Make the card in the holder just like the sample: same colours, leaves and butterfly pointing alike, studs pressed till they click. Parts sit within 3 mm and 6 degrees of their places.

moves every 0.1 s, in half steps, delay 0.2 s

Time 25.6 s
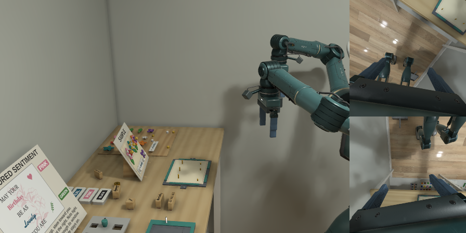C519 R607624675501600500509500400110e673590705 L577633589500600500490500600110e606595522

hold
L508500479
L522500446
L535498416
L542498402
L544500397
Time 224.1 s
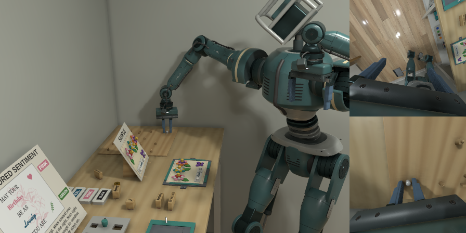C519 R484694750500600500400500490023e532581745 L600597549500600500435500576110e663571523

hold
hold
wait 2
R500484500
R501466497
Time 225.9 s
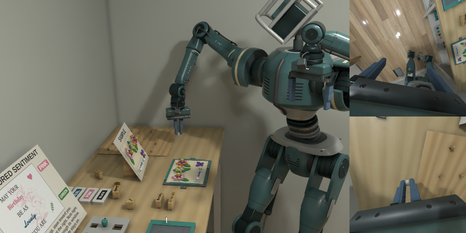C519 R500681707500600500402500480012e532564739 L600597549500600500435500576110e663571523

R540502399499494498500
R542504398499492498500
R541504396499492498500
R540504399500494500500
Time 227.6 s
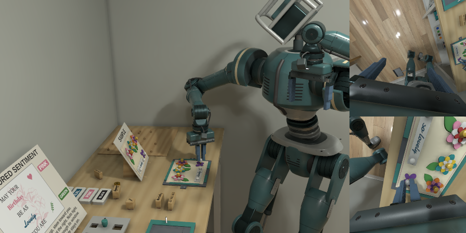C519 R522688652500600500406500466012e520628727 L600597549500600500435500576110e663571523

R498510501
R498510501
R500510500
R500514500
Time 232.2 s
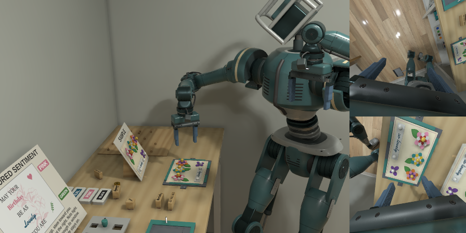C519 R507667651500600500406500467070e516621725 L600597549500600500435500576110e663571523

done
